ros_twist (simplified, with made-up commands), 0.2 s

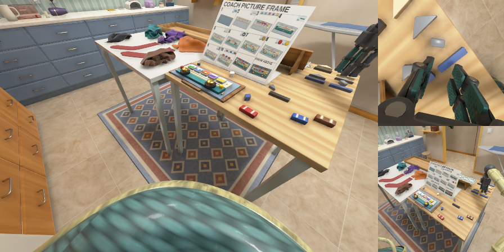R 872 -392 898, -1 1 -100, -99 -14 1, 37. Base. Camera 110 29 1135, 62 25 -74, 38 -92 0

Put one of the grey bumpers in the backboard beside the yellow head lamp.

twist: {linear: {x: 0.067, y: -0.090, z: 0.000}, angular: {x: 0.01, y: -0.01, z: 0.36}}
gripper: {position: 0.037}
cmd_vel: {linear: {x: 0.000, y: 0.000}, angular: {z: 0.00}}
